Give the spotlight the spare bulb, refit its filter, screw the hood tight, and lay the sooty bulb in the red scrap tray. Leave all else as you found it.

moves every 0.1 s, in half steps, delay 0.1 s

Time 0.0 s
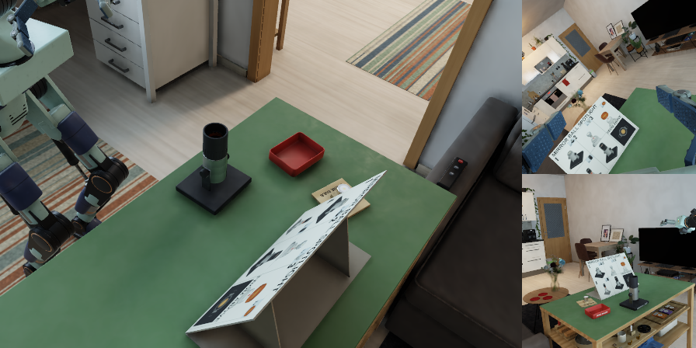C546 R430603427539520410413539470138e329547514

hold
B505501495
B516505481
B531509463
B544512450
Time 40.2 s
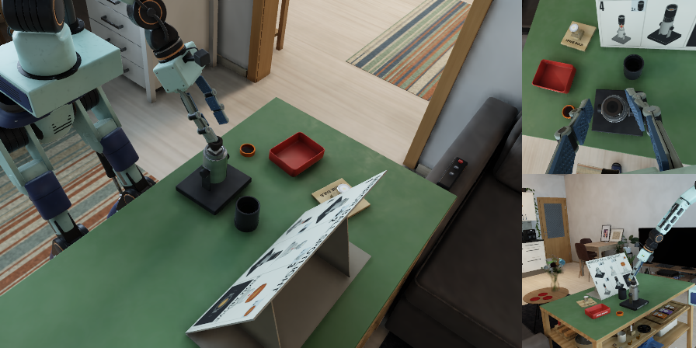C546 R491671452551585484470500405057e395549473

R501530498
R501530498e535504510
R498532500e531506499
R496528501
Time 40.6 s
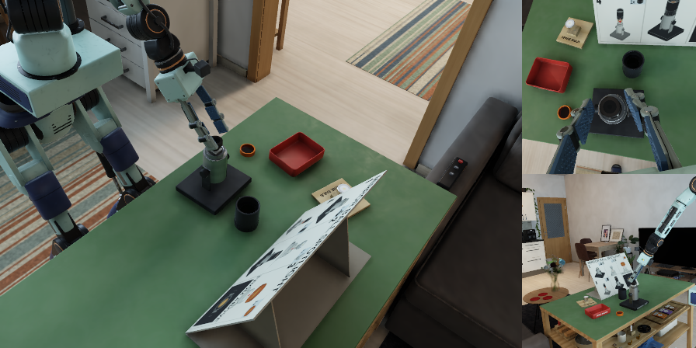C546 R491677452550585484469500405053e401549474

R500518500
hold
hold
Re503500505
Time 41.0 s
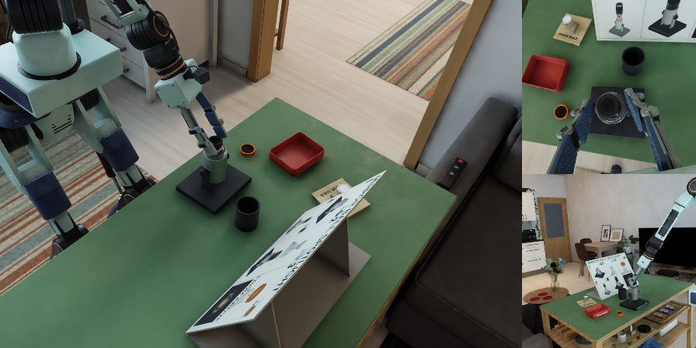C546 R491680452550585484469500405053e403551470

hold
hold
R500500500500500500460
R500500500500500500460
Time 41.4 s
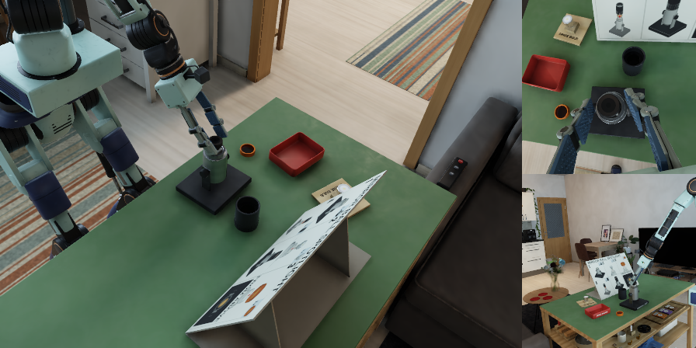C546 R491680452550585484469500405053e403551471

R500500500500500500460
R500500500500500500460
R500500500500500500466
hold
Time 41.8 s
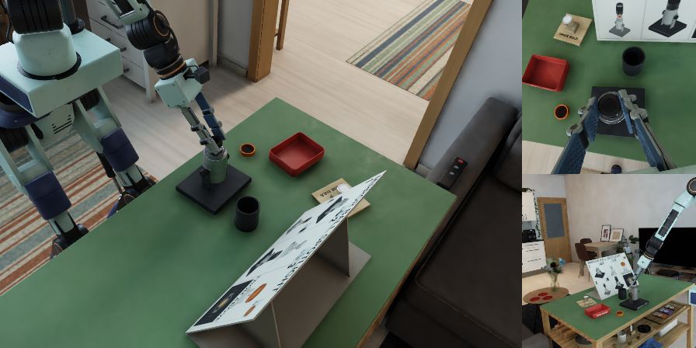C546 R491680452550585484469500405033e403551471

hold
R500494500
R500486498
R500478498e488492519
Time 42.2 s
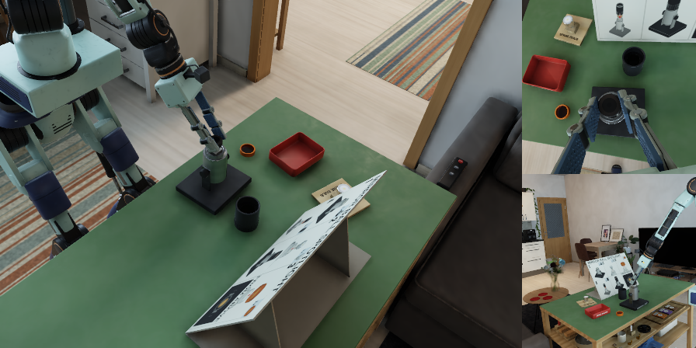C546 R491679452550585484469500405033e403551472

R507474504
R524474513500498500500
R547484526500494500500
R571504539500492500500
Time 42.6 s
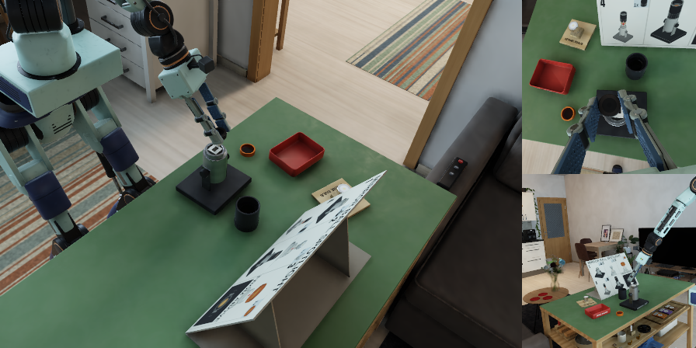C546 R495674454551585484470500405033e400550473

R586520550500492500500
R590530551500492500500
R590536551500492498500e588540488
R588540549500492498500e587542494
